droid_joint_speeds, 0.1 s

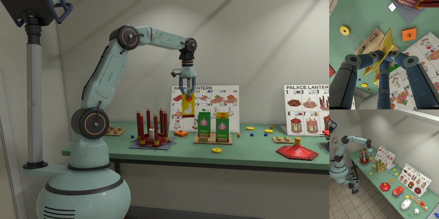R joints 40 17 76 7 79 -58, 403 -319 1059, 0 0 -100, 96 29 0, 0, tips 0 -10 146, 5 3 146, -6 3 146. Torso joints 178. Base. Camera -892 -522 1274, 95 24 -21, 24 -97 -4

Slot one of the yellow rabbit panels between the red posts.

[-0.28, -0.30, 0.06, -0.06, 0.24, -0.45, 0.98, 0.000, 0.000, 0.000, 0.000, 0.000, 0.000, 0.000, 0.000, 0.000, 0.000, 0.000, 0.000, 0.00]
